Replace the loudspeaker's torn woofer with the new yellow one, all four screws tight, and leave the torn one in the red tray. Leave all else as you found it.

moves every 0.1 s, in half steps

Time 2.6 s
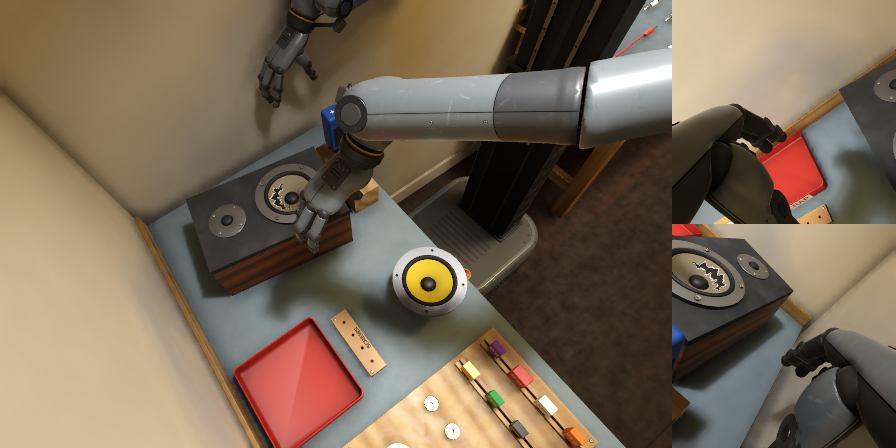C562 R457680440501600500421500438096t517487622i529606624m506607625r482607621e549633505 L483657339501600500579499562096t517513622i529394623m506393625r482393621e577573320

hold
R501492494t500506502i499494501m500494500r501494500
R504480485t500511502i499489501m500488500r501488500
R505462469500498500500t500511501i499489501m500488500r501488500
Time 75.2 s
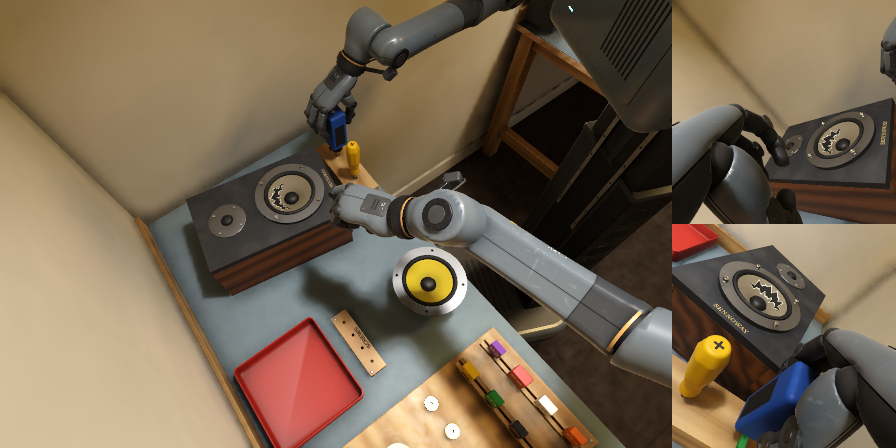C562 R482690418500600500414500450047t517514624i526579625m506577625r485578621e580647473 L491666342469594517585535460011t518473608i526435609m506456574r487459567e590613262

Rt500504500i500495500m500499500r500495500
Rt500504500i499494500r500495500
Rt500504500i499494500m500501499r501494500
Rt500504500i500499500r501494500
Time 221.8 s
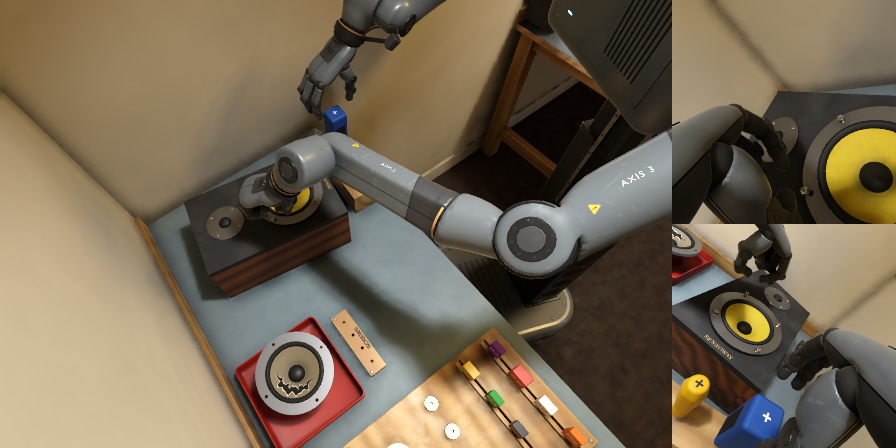C562 R482671417500600500414500448064t517506624i527587625m506587624r484587621e571634486 L449683359500600501599500483008t517472607i525439609m506456575r487460567e551625308

Lt500498500i500499500m500500499r500499500
Lt500498499i500504499
L500500500t499503501i500498501m500500501r500500501
L500502500t499500501i500498501
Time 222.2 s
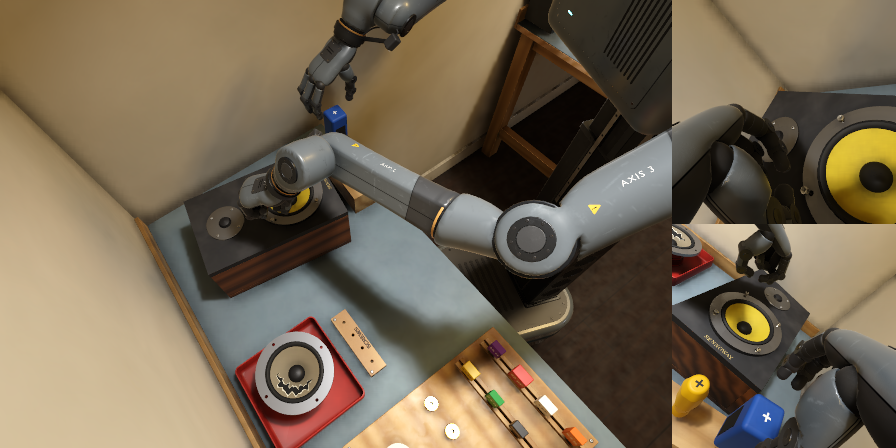C562 R482671417500600500414500448064t517506624i527587625m506587624r484587621e571634486 L449683359500600501599500483004t518469607i525440608m506456575r487459567e551625308

L498506500500502500500i500498501
L498510498
L498512498498502500500
L498514498500504500500
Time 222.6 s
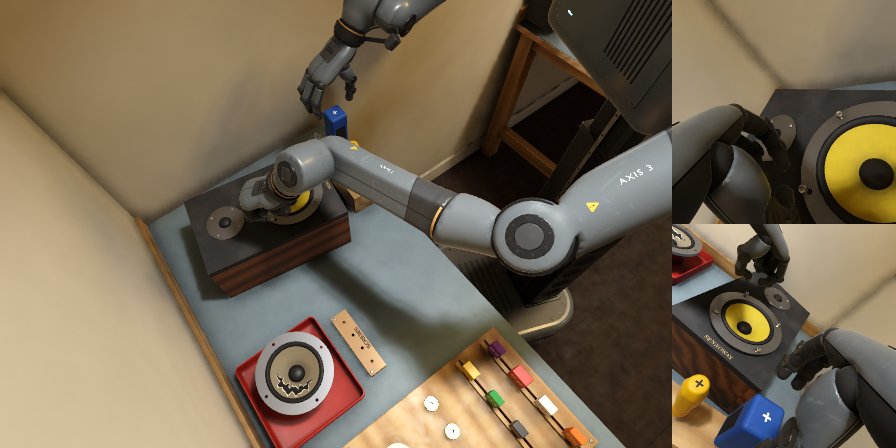C562 R482671417500600500414500448064t517506624i527587625m506587624r484587621e571634486 L449686359500600500598500481005t517469608i525439609m506456575r487460567e550625309

L498512498500504500500
L498512498
L498512500500502500500
L498512498500504500500
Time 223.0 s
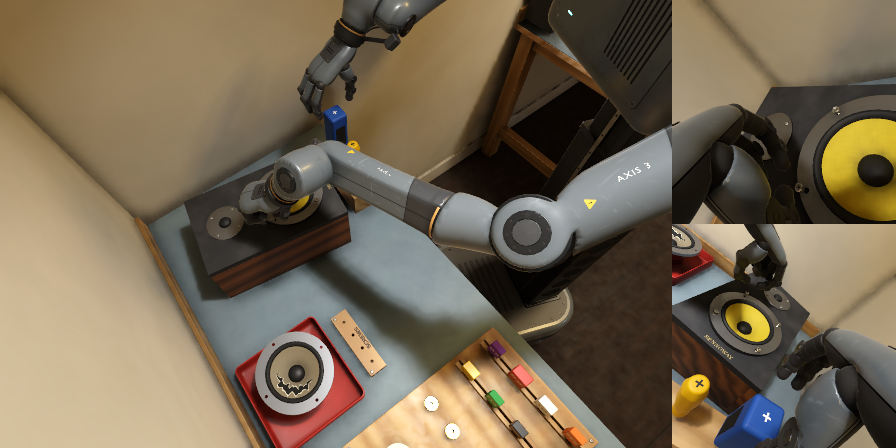C562 R482671417500600500414500448064t517506624i527587625m506587624r484587621e571634486 L448688359500600500598500479005t517469608i525439609m506456575r487460567e550625310

L498512498
L500510498
L500510498
L500508500
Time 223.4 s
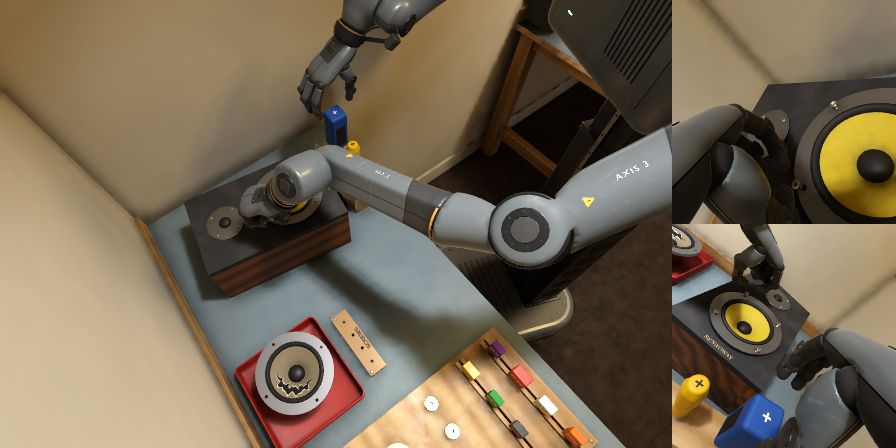C562 R482671417500600500414500448064t517506624i527587625m506587624r484587621e571634486 L448691358500600500598500478005t517469608i525439609m506456575r487460567e550625311

L500506500
L500504500
hold
hold
L500506500
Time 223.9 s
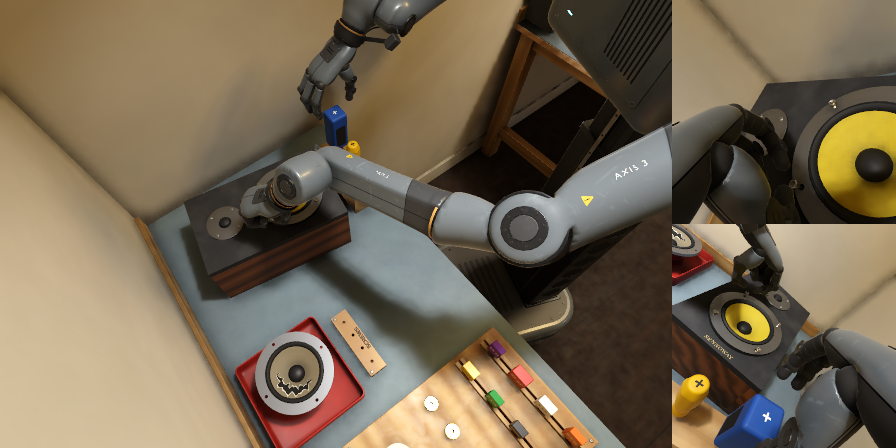C562 R482671417500600500414500448064t517506624i527587625m506587624r484587621e571634486 L448691358500600500598500478005t517469608i525439609m506456575r487460567e550626312

L500512500
L502516500500502500500
L500518498
L500514498
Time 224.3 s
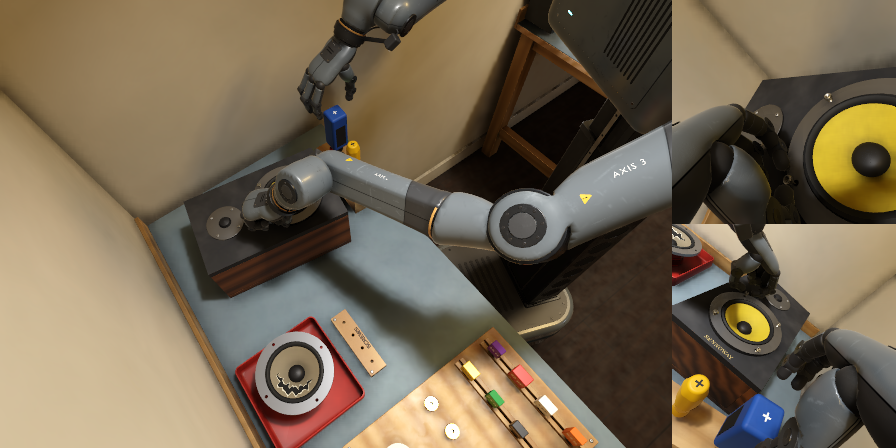C562 R482671417500600500414500448064t517506624i527587625m506587624r484587621e571634486 L448694358500600500597500477005t517469608i525439609m506456575r487460567e550626313

L500508500
hold
hold
Lt501497500i500503500
Lt500494500i499505500
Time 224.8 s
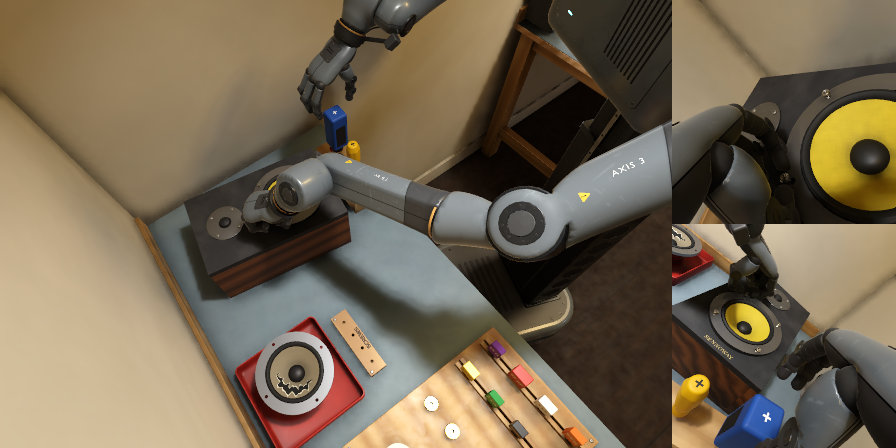C562 R482671417500600500414500448064t517506624i527587625m506587624r484587621e571634486 L448696358500600500597500477004t517468608i525439609m506456575r487460567e550626314

hold
Li500505500
Lt500502500i500501500
Lt501500498i500502498m500500499r500500499
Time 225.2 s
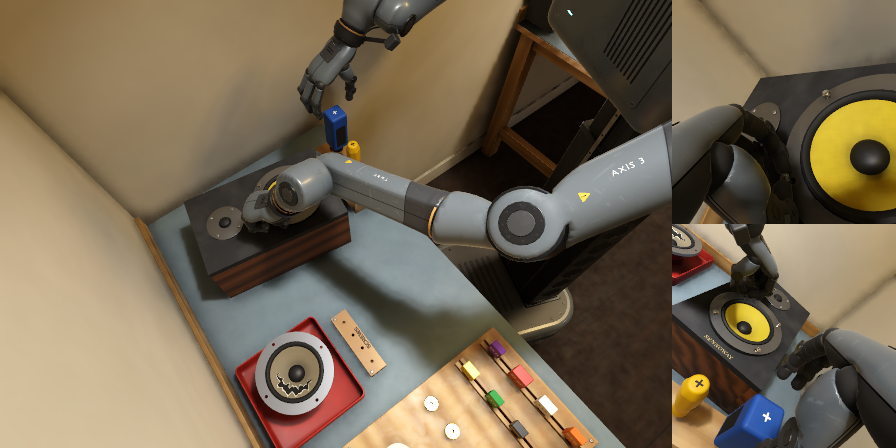C562 R482671417500600500414500448064t517506624i527587625m506587624r484587621e571634486 L447696358500600500597500477000t517464608i525443610m506456575r487460567e550626314

L502500500500498500500t501499498i500503498m500500497r500500497
L502500500500492500500
L502500500500484500500t500498500m500500497r500500497
R502500500 L502500500500478500500m500500497r500500497
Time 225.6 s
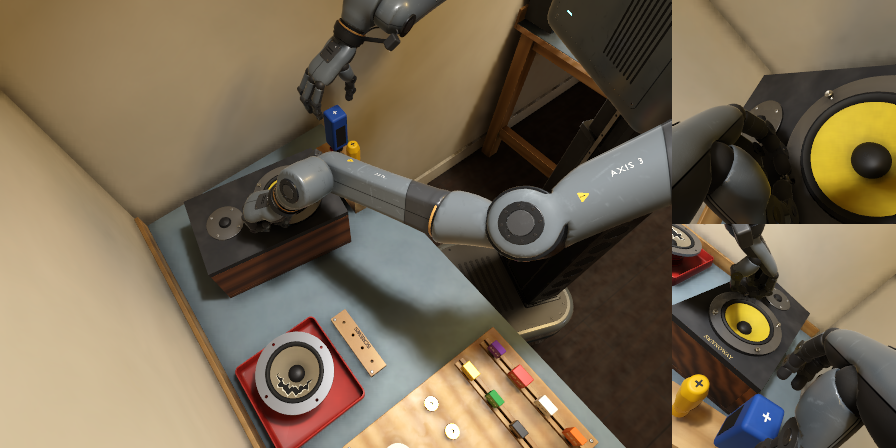C562 R482671417500600500414500448064t517506624i527587625m506587624r484587621e571634486 L447696358500600500599500483000t517465607i525444609m506456572r487460564e550627315

L502500498500476500500m500500497
L502498500500484502500r500499498
L502496500
L502494498500500500500
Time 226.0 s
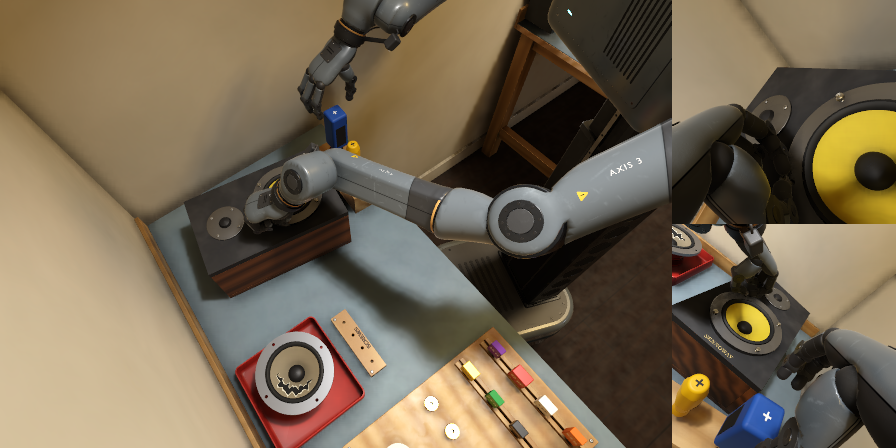C562 R482671417500600500414500448064t517506624i527587625m506587624r484587621e571634486 L448695358499600500600501495000t517464607i525444609m506456569r487459561e551628316

L500492498
L500490498
L500488500
Li500503499
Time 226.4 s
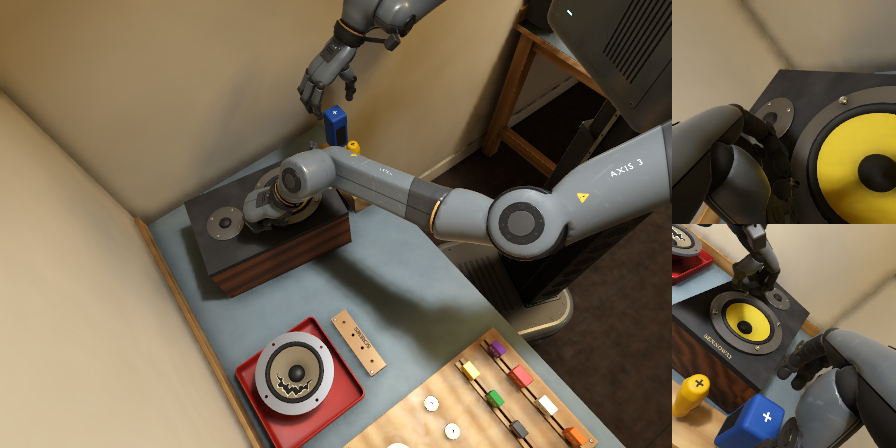C562 R482671417500600500414500448064t517506624i527587625m506587624r484587621e571634486 L448694358500600500600500495000t517463607i525445608m506456569r487459561e551628315

hold
L500498500t500499500
Lt500496501i500503501m500500506r500501506
hold
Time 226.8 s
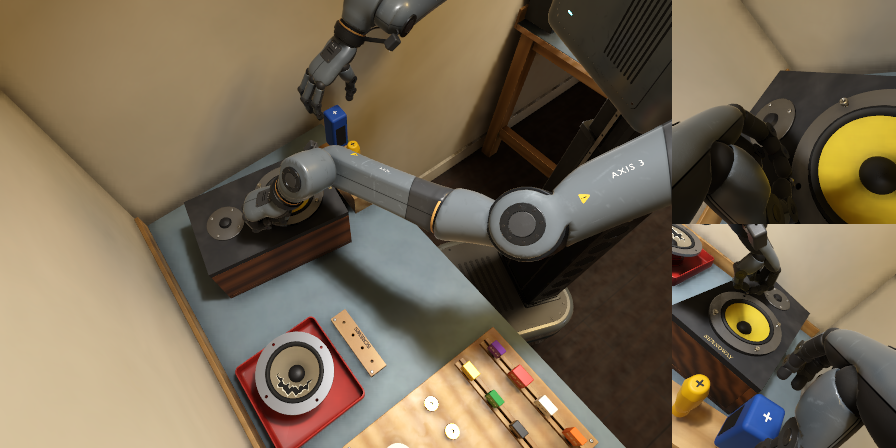C562 R482671417500600500414500448064t517506624i527587625m506587624r484587621e571634486 L448693358500600500600500495000t517462607i524448608m506456570r487459562e551628315

Lt500496501
Lt500499499i500502499m500500501r500500501
Lt501497498i500503498m500500498r500500498
Lm500500497r500500497
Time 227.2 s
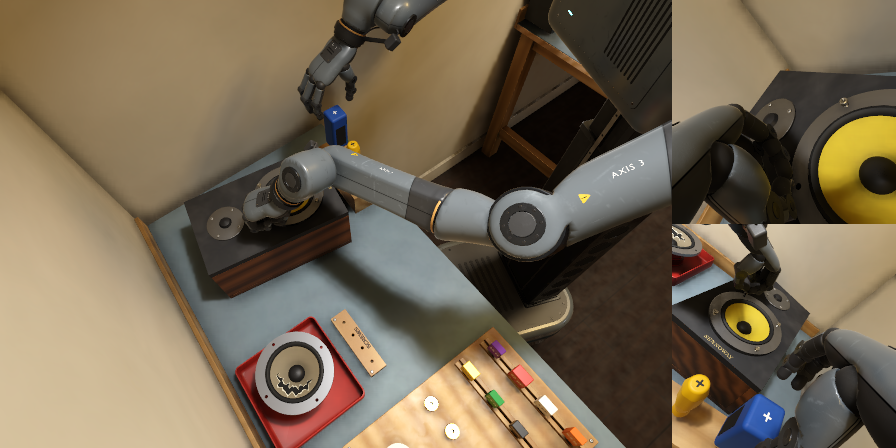C562 R482671417500600500414500448064t517506624i527587625m506587624r484587621e571634486 L448693358500600500600500495000t517460608i524449609m506456574r487460566e551628315

Lm500500497r500500497
Li500503499m500500497r500500497
Lm500500497
Lr500499498
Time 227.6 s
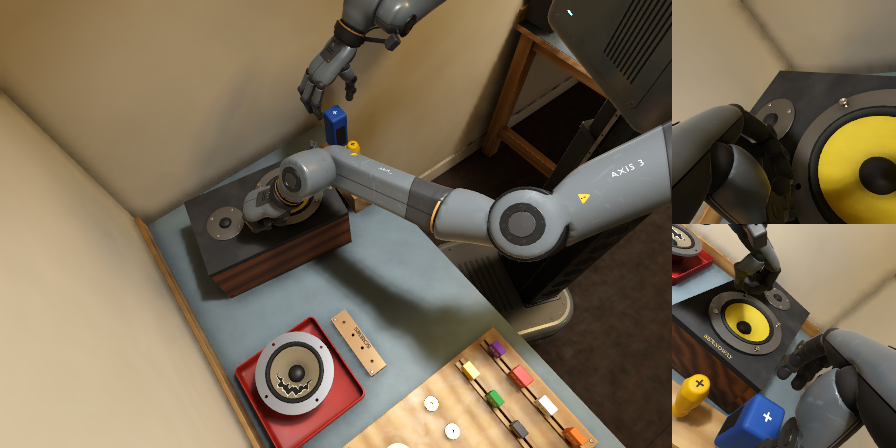C562 R482671417500600500414500448064t517506624i527587625m506587624r484587621e571634486 L448693358500600500600500495000t517460608i524449609m506456570r487460562e551628315

hold
Lm500500499
Lt500498499i500502499
hold
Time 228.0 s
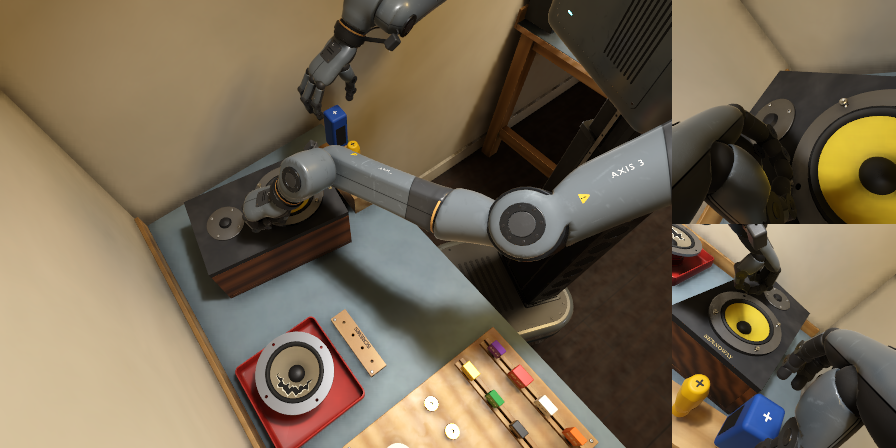C562 R482671417500600500414500448064t517506624i527587625m506587624r484587621e571634486 L448693358500600500600500495000t517460608i524450609m506456569r487459561e551628315

hold
hold
hold
Li500501499
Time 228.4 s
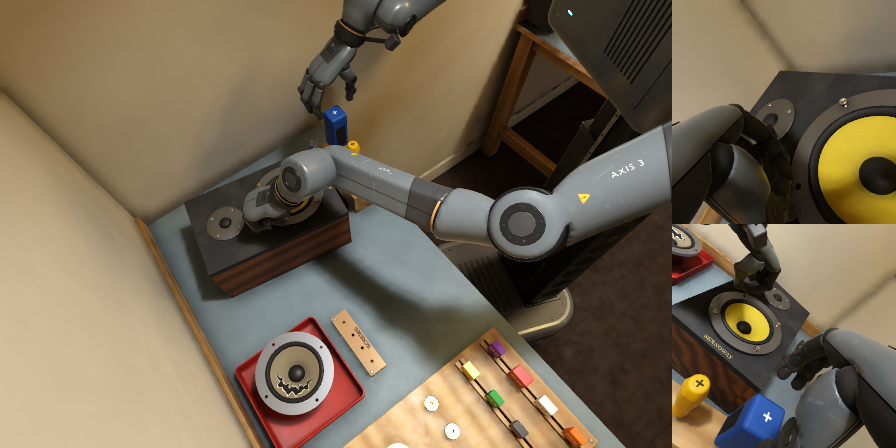C562 R482671417500600500414500448064t517506624i527587625m506587624r484587621e571634486 L448693358500600500600500495000t517460608i524450609m506456569r487459561e551628315

hold
hold
hold
hold
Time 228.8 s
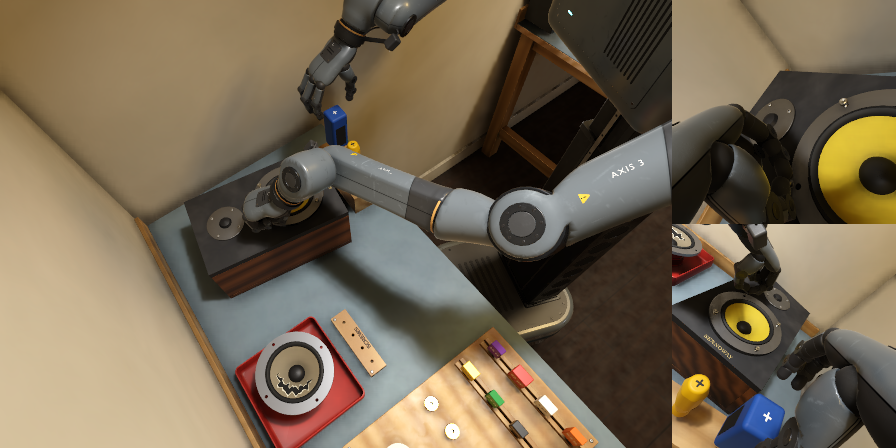C562 R482671417500600500414500448064t517506624i527587625m506587624r484587621e571634486 L448693358500600500600500495000t517460608i524449609m506456569r487459561e551628315

hold
hold
hold
hold
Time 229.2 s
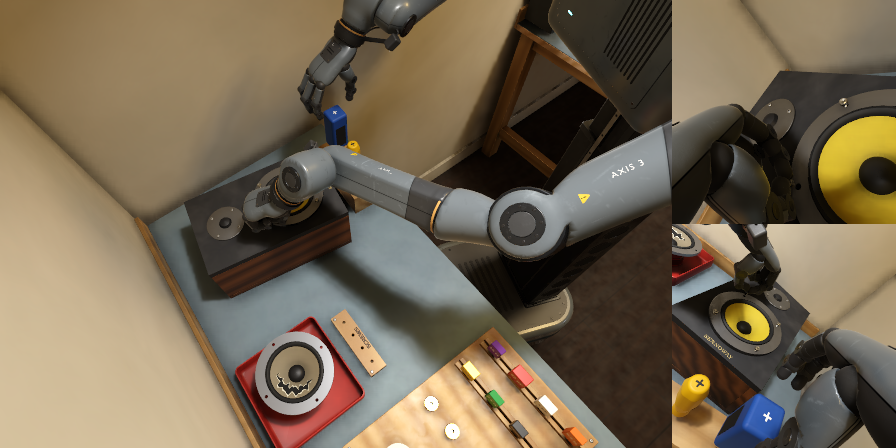C562 R482671417500600500414500448064t517506624i527587625m506587624r484587621e571634486 L448693358500600500600500495000t517460608i524449609m506456569r487459561e551628315

hold
hold
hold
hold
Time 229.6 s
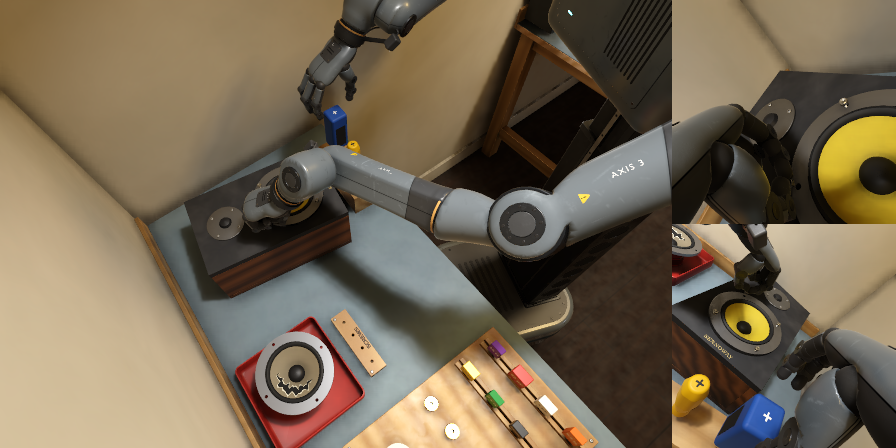C562 R482671417500600500414500448064t517506624i527587625m506587624r484587621e571634486 L448693358500600500600500495000t517460608i524449609m506456569r487459561e551628315

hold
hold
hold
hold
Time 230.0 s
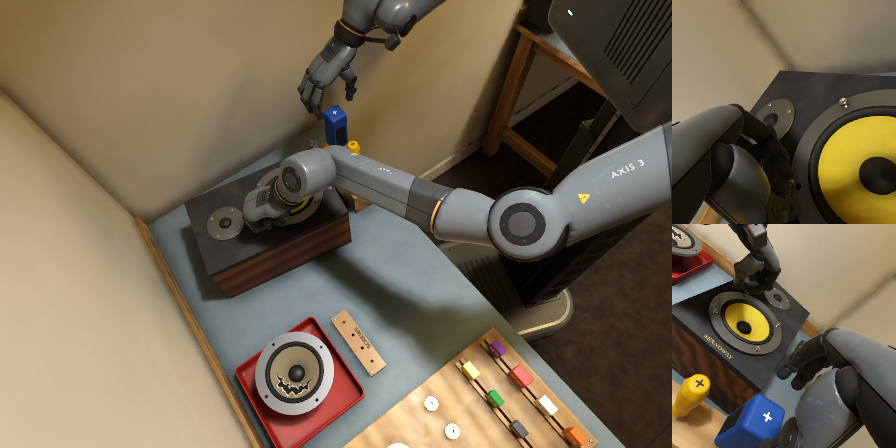C562 R482671417500600500414500448064t517506624i527587625m506587624r484587621e571634486 L448693358500600500600500495000t517460608i524449609m506456569r487459561e551628315

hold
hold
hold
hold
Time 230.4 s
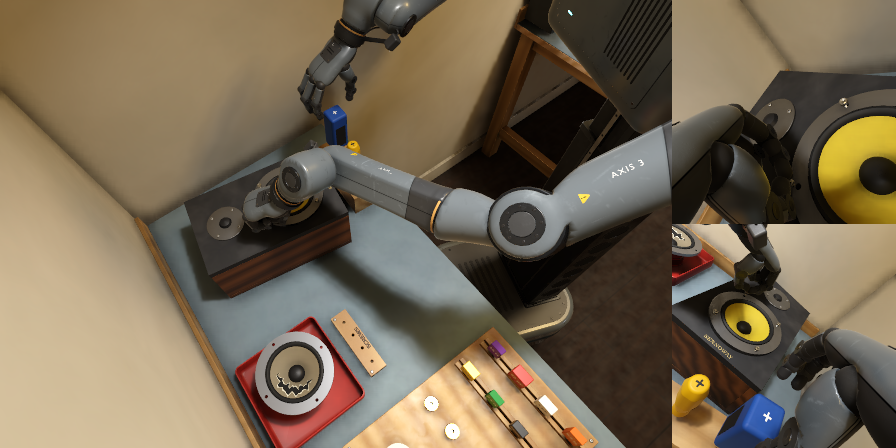C562 R482671417500600500414500448064t517506624i527587625m506587624r484587621e571634486 L448693358500600500600500495000t517460608i524449609m506456569r487459561e551628315

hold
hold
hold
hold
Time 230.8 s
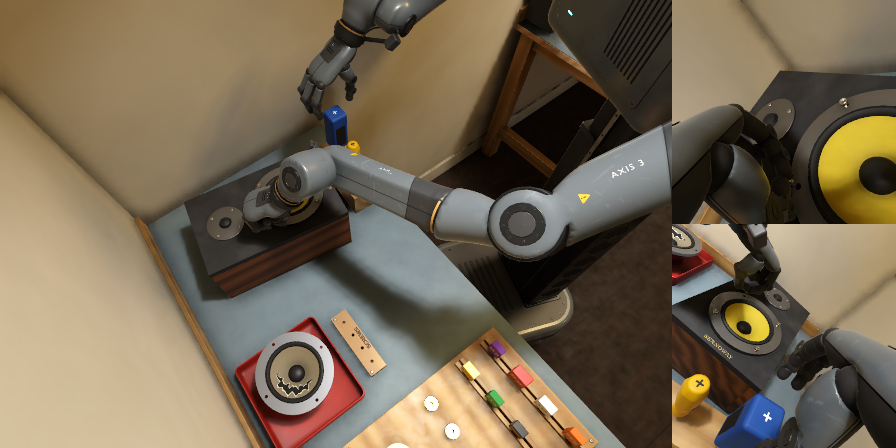C562 R482671417500600500414500448064t517506624i527587625m506587624r484587621e571634486 L448693358500600500600500495000t517460608i524449609m506456569r487459561e551628315

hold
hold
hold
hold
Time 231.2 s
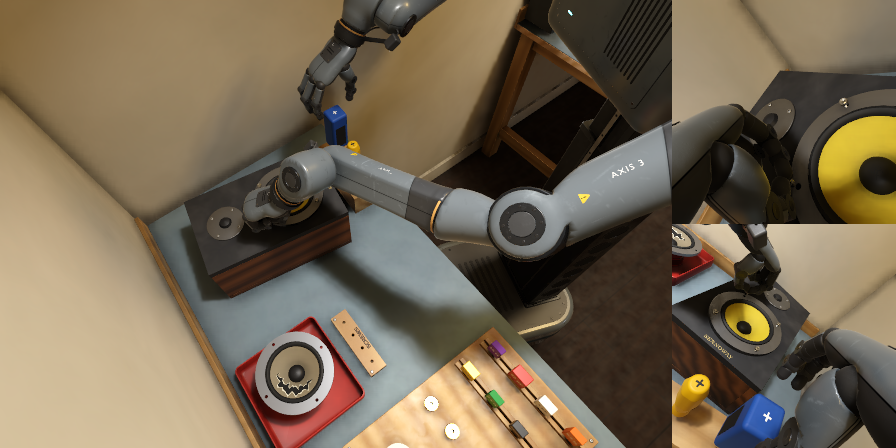C562 R482671417500600500414500448064t517506624i527587625m506587624r484587621e571634486 L448693358500600500600500495000t517460608i524449609m506456569r487459561e551628315

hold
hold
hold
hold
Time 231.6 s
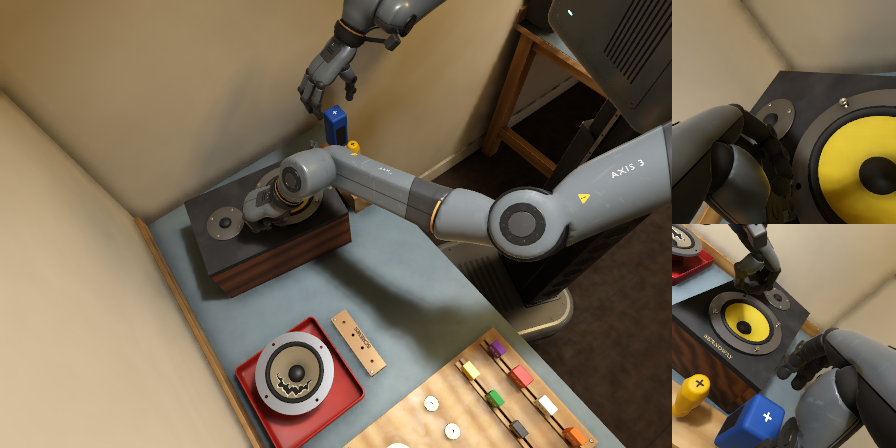C562 R482671417500600500414500448064t517506624i527587625m506587624r484587621e571634486 L448693358500600500600500495000t517460608i524449609m506456569r487459561e551628315

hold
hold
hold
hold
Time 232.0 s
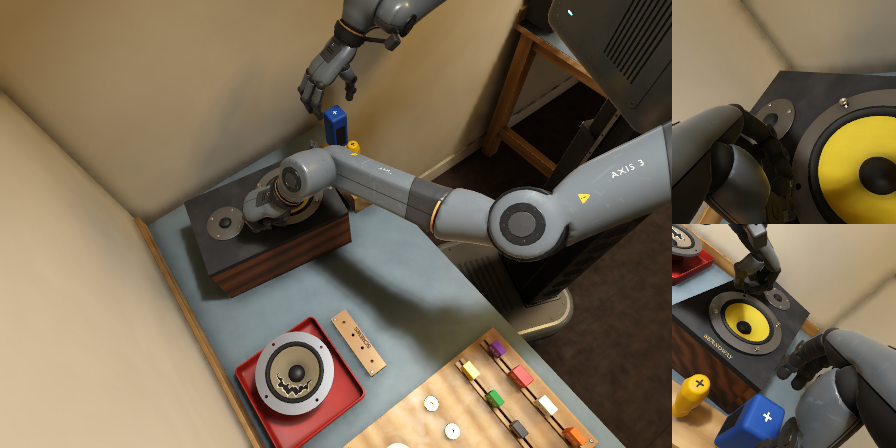C562 R482671417500600500414500448064t517506624i527587625m506587624r484587621e571634486 L448693358500600500600500495000t517460608i524449609m506456569r487459561e551628315

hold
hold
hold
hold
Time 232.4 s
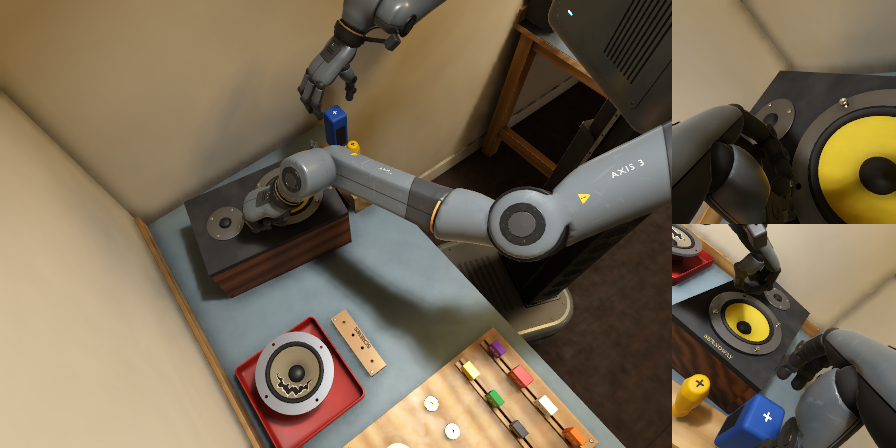C562 R482671417500600500414500448064t517506624i527587625m506587624r484587621e571634486 L448693358500600500600500495000t517460608i524449609m506456569r487459561e551628315

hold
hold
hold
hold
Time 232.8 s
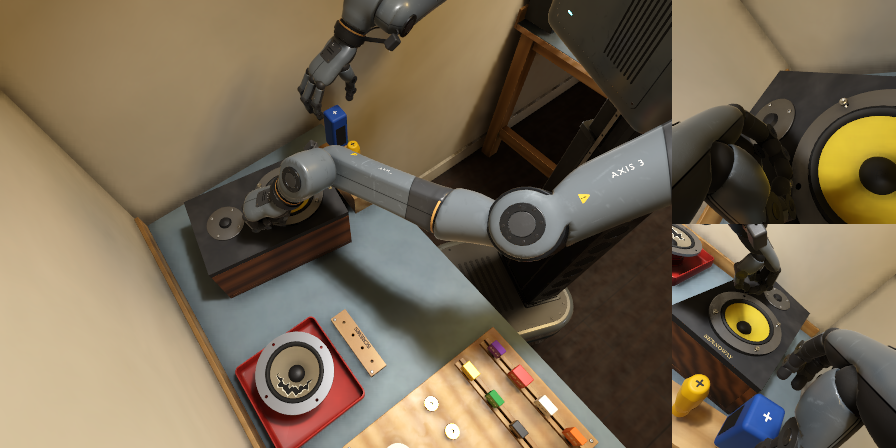C562 R482671417500600500414500448064t517506624i527587625m506587624r484587621e571634486 L448693358500600500600500495000t517460608i524449609m506456569r487459561e551628315

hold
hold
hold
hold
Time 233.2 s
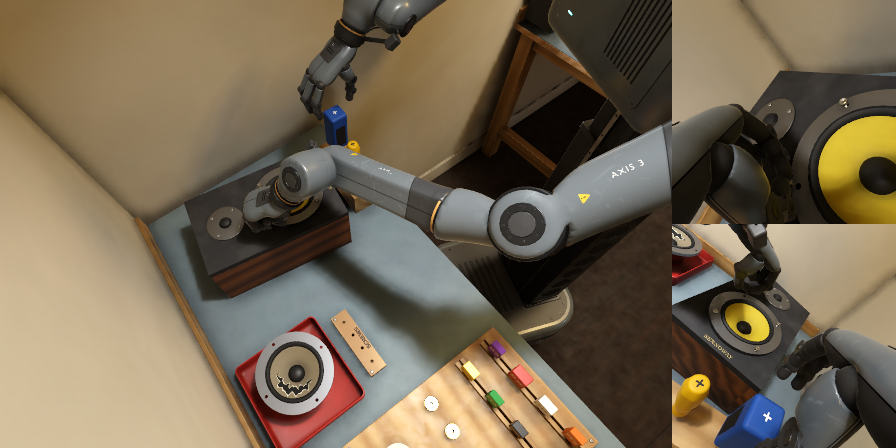C562 R482671417500600500414500448064t517506624i527587625m506587624r484587621e571634486 L448693358500600500600500495000t517460608i524449609m506456569r487459561e551628315

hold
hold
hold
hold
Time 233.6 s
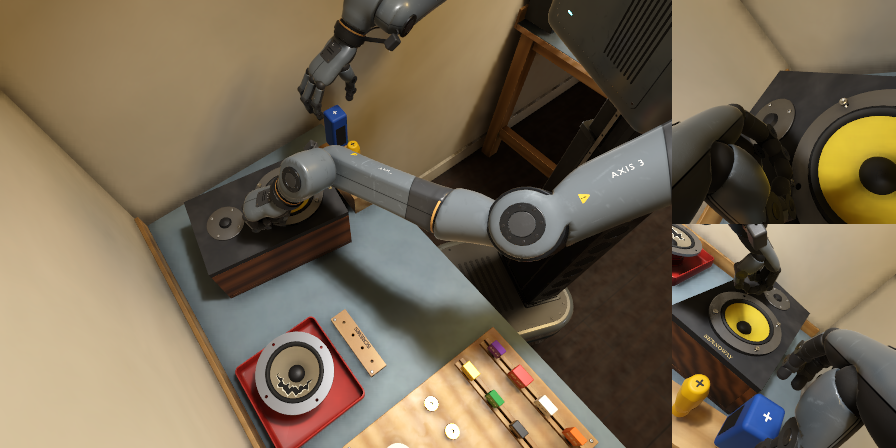C562 R482671417500600500414500448064t517506624i527587625m506587624r484587621e571634486 L448693358500600500600500495000t517460608i524449609m506456569r487459561e551628315

L500498500500504500500t501499499e497494492
L500498500500508500500t500503500i500497500m500500502r500501501e496492490
L500496500500512500500t500508501i501490500m500500505r500501504
L500494498500512500500t500511501i501487500m500500506r500501505
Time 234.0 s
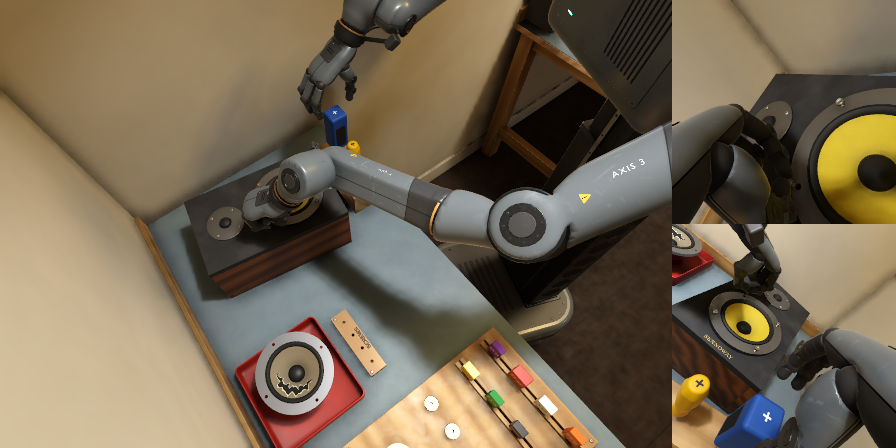C562 R482671417500600500414500448064t517506624i527587625m506587624r484587621e571634486 L448693358500600500599500489000t517463608i525446609m506456571r487459563e550627314

L500494500500512500500t500508500i501490500
L500494500500514500500
L500494500500512500500
L500496500500510500500t501500500i500501500
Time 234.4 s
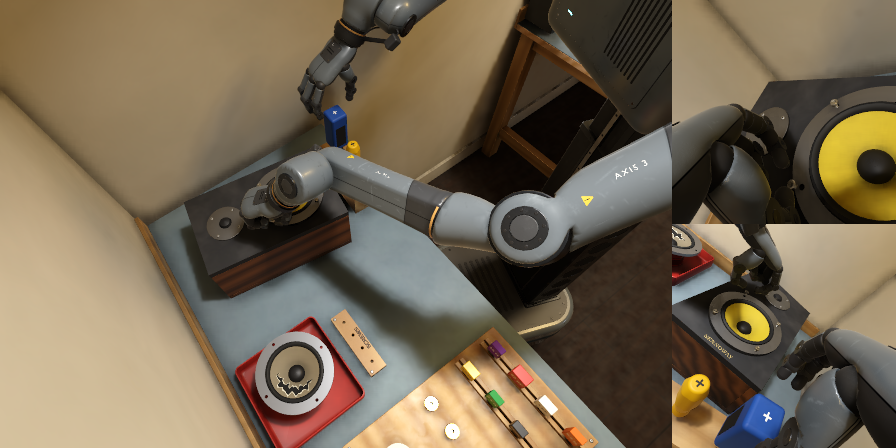C562 R482671417500600500414500448064t517506624i527587625m506587624r484587621e571634486 L448692358500600500598500480008t517470608i525436609m506456575r487460566e550626312

L500498500i500501500
hold
hold
hold
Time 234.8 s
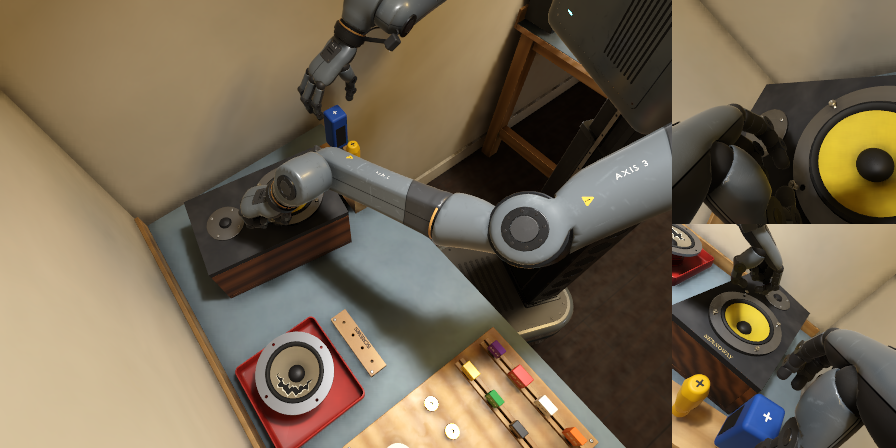C562 R482671417500600500414500448064t517506624i527587625m506587624r484587621e571634486 L448691358500600500597500478007t518470608i525437609m506456575r487460566e550625312

hold
hold
hold
hold
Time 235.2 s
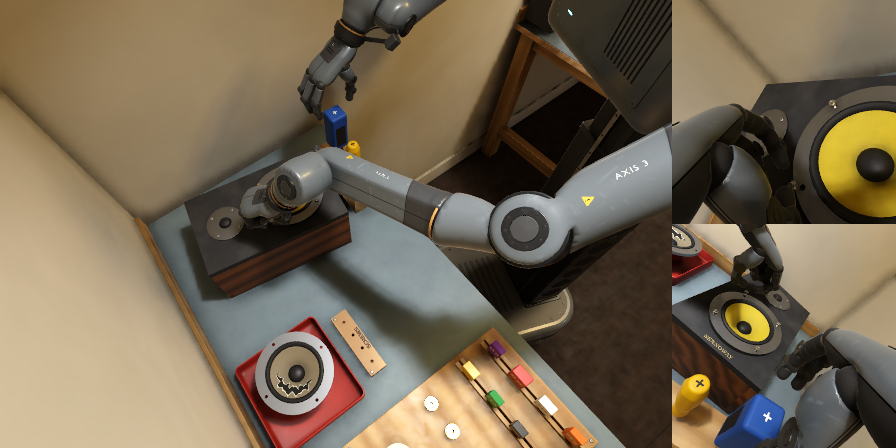C562 R482671417500600500414500448064t517506624i527587625m506587624r484587621e571634486 L448691358500600500597500478007t518470608i525437609m506456575r487460566e550625312

hold
hold
hold
hold
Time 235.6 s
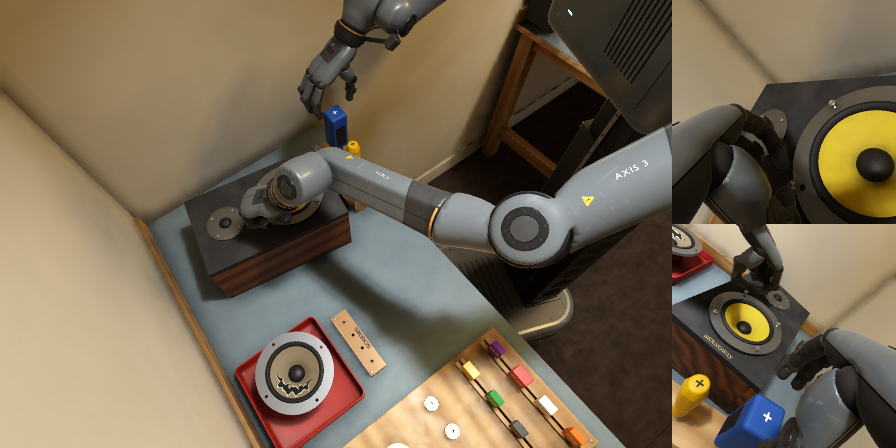C562 R482671417500600500414500448064t517506624i527587625m506587624r484587621e571634486 L448691358500600500597500478007t518470608i525437609m506456575r487460566e550625312

hold
L500504500
L502510498
L502516498
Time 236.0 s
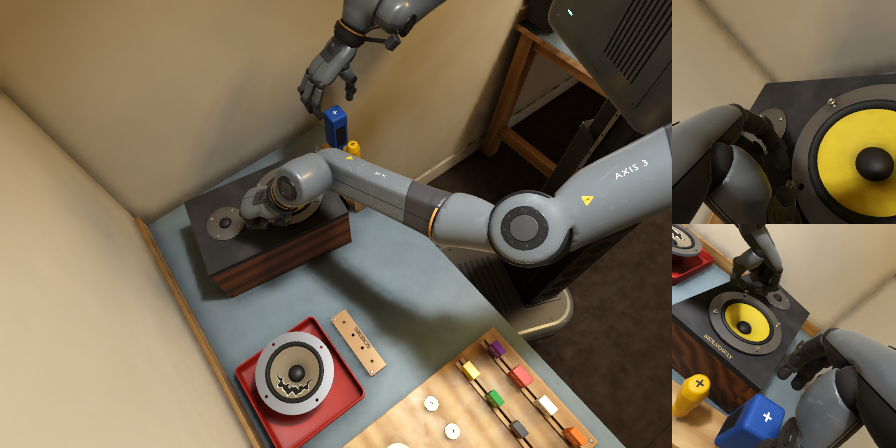C562 R482671417500600500414500448064t517506624i527587625m506587624r484587621e571634486 L448692358500600500597500478007t518470608i525437609m506456575r487460566e550626312

L502518498
L500514498
L500510500
hold
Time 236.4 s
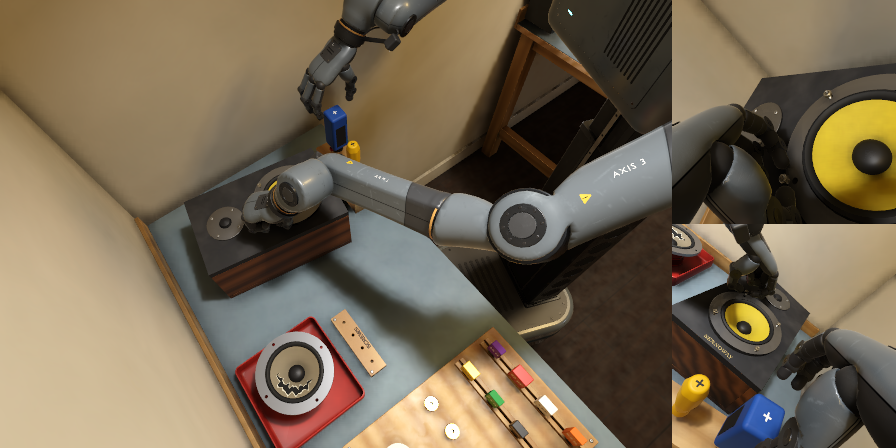C562 R482671417500600500414500448064t517506624i527587625m506587624r484587621e571634486 L448695358500600500597500478007t518470608i525437609m506456575r487460566e550626313

hold
Lt500498500i500502500
Lt500496500i500505500
hold
Lt500496500i500505500
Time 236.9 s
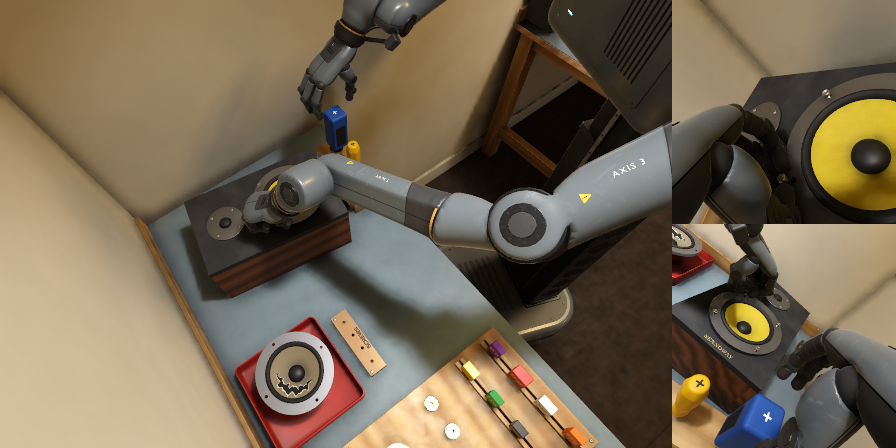C562 R482671417500600500414500448064t517506624i527587625m506587624r484587621e571634486 L448696358500600500597500478002t518467608i525441609m506456575r487460566e550626313

Li500505500
Lt500497500i500505500
Lt500497500i500499500
Lt500500499i500501499
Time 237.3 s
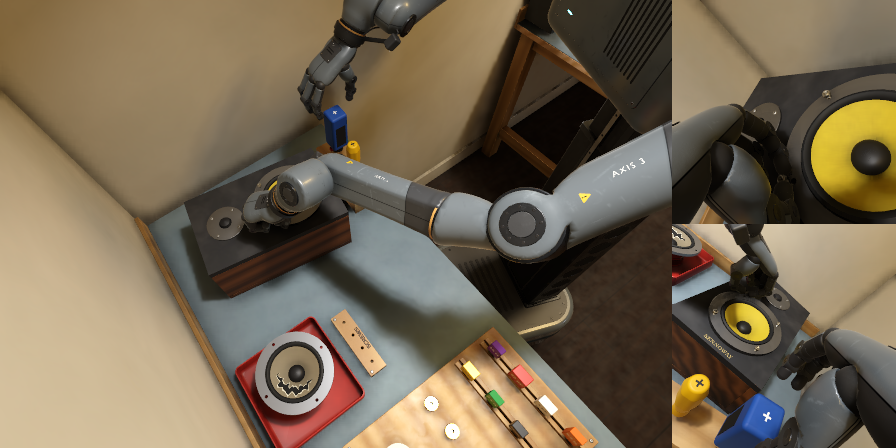C562 R482671417500600500414500448064t517506624i527587625m506587624r484587621e571634486 L448696358500600500597500478000t517465608i525444609m506456575r487460566e550626314

Lt500498498i500504498m500500499r500500499
Lt501496497i500507497m500500497r500500497
Lt500497499i499505498
L502500498500494500500t501497499m500500497r500500497
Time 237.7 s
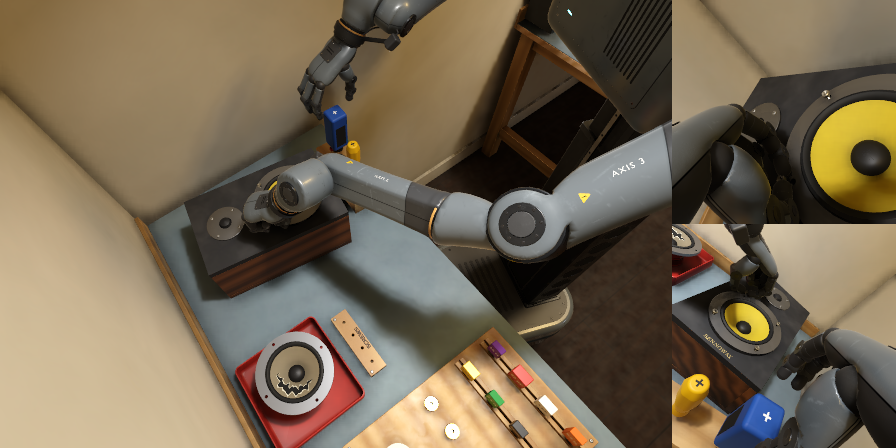C562 R482671417500600500414500448064t517506624i527587625m506587624r484587621e571634486 L448696358500600500598500478000t517465607i525446609m506456572r487460564e550626314

L502498498500488500500m500500497r500500497
L502498498500490500500t501495498i500505498m500500497
L500496498500492500500m500500497r500500497
L500496498500492500500t500495498m500500497r500500497
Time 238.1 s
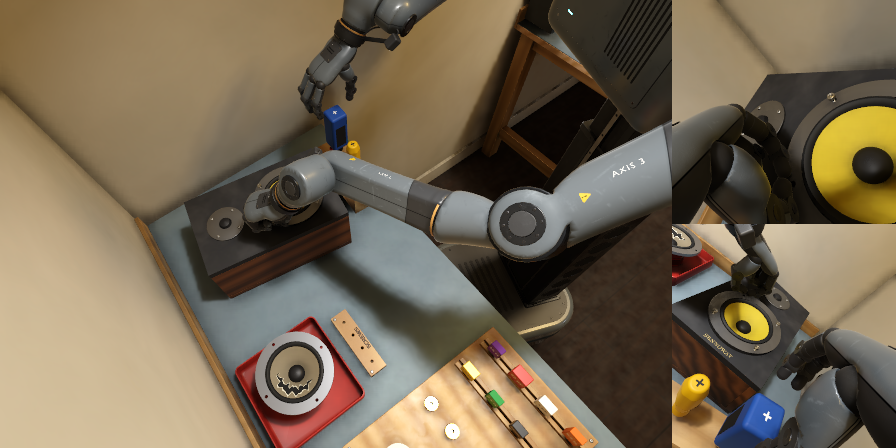C562 R482671417500600500414500448064t517506624i527587625m506587624r484587621e571634486 L448695358500600500599500486000t518463607i524448608m506456569r487460561e551627314

L499494496500490500500t500495498i500505498m500500497
L499494496500490500500t501494497i500505497m500500497r500499497
L499492496500492500500i500506496m500500497
L499490496502492500500t501493497i499507496m500500497
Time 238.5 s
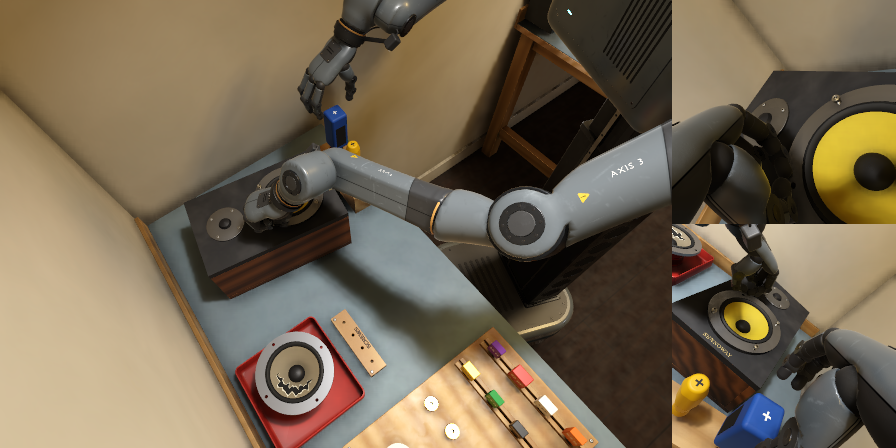C562 R482671417500600500414500448064t517506624i527587625m506587624r484587621e571634486 L448695358500600500600500492000t517462607i524447609m506456565r487459557e551628315

L499490496500492502500m500499498r500499499
L500490500500496502500t501493497
L502496502t501494498i500505497r500499499
hold
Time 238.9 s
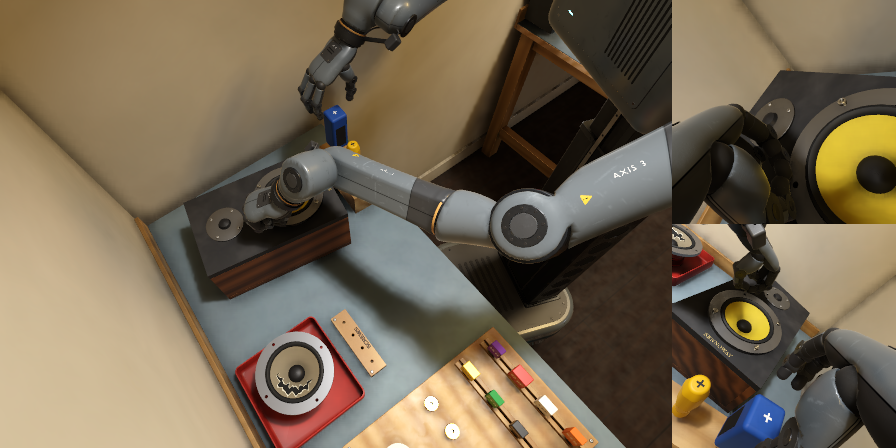C562 R482671416500600500414500448064t517506624i527587625m506587624r484587621e571634486 L448693358500600500600500495000t517460606i524450607m506455564r486458556e551628315

Lr500499500
hold
Li500506497
hold
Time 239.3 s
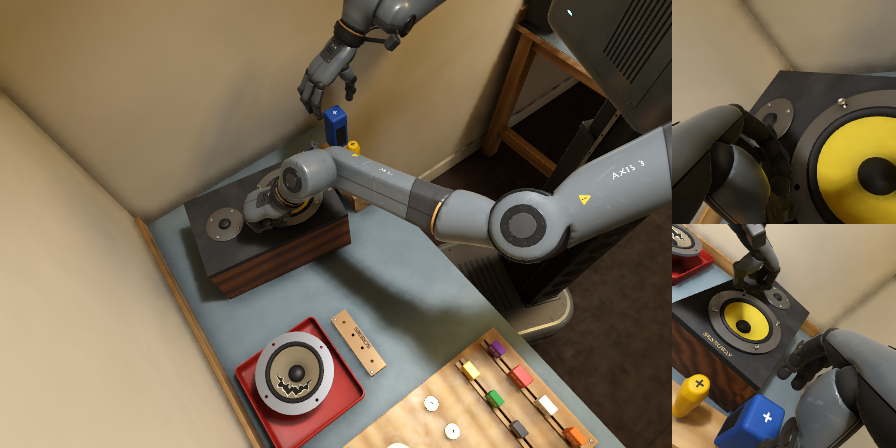C562 R482671417500600500414500448064t517506624i527587625m506587624r484587621e571634486 L448693358500600500600500495000t517460606i524451608m506455564r486457556e551628315

Lt501497499i500503499m500499498r500499498
Lt501500500i500501500m500500501r500501500
Lm500501502r500501502
Li500500499m500501504r500502504
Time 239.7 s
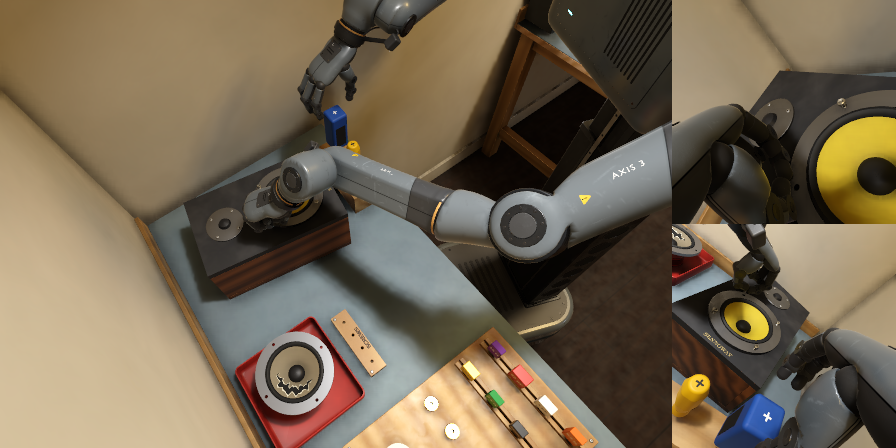C562 R482671417500600500414500448064t517506624i527587625m506587624r484587621e571634486 L448693358500600500600500495000t517461607i524450609m506455564r487458557e551628315

Lt500499499m500501504r500501504
Li500501499
hold
Lm500500501r500500501
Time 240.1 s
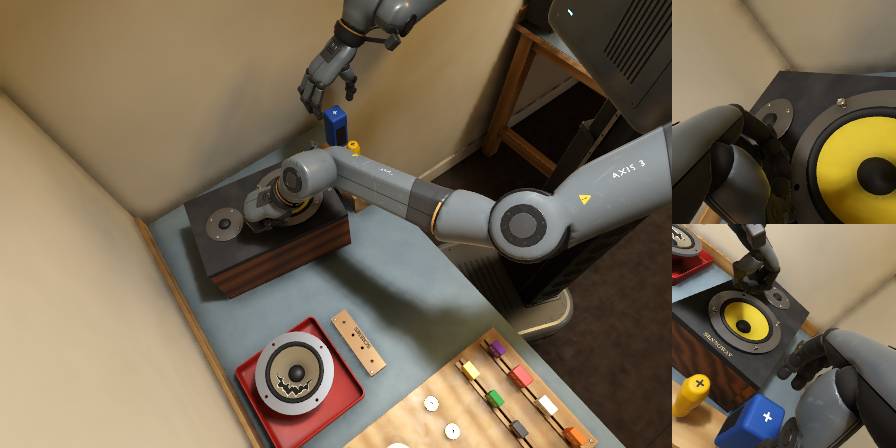C562 R482671417500600500414500448064t517506624i527587625m506587624r484587621e571634486 L448693358500600500600500495000t517461607i524450608m506456568r487458560e551628315

L500498500
L500494500m500500501
L500492500t501498500
L500490498500502500500
